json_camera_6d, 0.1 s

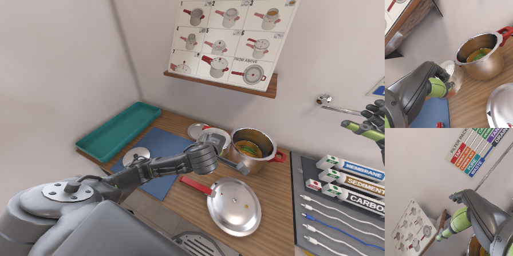R 374 -28 277, -46 -72 53, 89 -38 25, 96, tips 15 -12 123, 21 106 124, 4 106 125, -13 107 122, -28 104 102. L 104 100 533, 12 52 84, -39 80 -45, 0, tips 21 -47 122, 21 -58 125, 5 -51 124, -13 -51 121, -26 -52 109. Base. Head 26 44. Camera 646, 0 -72 -69
{"right": {"position": [0.374, -0.028, 0.277], "rotation": [-0.018, -0.583, -0.812, 0.889, -0.381, 0.253], "gripper": 0.096, "thumb": [0.015, -0.012, 0.123], "index": [0.021, 0.106, 0.124], "middle": [0.004, 0.106, 0.125], "ring": [-0.013, 0.107, 0.122], "little": [-0.028, 0.104, 0.102]}, "left": {"position": [0.104, 0.100, 0.533], "rotation": [0.912, 0.280, -0.299, -0.393, 0.804, -0.446], "gripper": 0.000, "thumb": [0.021, -0.047, 0.122], "index": [0.021, -0.058, 0.125], "middle": [0.005, -0.051, 0.124], "ring": [-0.013, -0.051, 0.121], "little": [-0.026, -0.052, 0.109]}, "base": [0.000, 0.000, 0.000], "head": [0.451, 0.762]}

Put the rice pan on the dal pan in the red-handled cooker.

{"right": {"position": [0.373, -0.028, 0.277], "rotation": [-0.020, -0.583, -0.812, 0.889, -0.381, 0.252], "gripper": 0.096, "thumb": [0.015, -0.012, 0.123], "index": [0.021, 0.106, 0.124], "middle": [0.004, 0.106, 0.125], "ring": [-0.013, 0.107, 0.122], "little": [-0.028, 0.104, 0.102]}, "left": {"position": [0.135, 0.070, 0.510], "rotation": [0.869, 0.342, -0.357, -0.475, 0.779, -0.409], "gripper": 0.000, "thumb": [0.015, -0.077, 0.103], "index": [0.019, -0.030, 0.111], "middle": [0.005, -0.043, 0.119], "ring": [-0.013, -0.051, 0.121], "little": [-0.025, -0.049, 0.108]}, "base": [0.000, 0.000, 0.000], "head": [0.451, 0.762]}
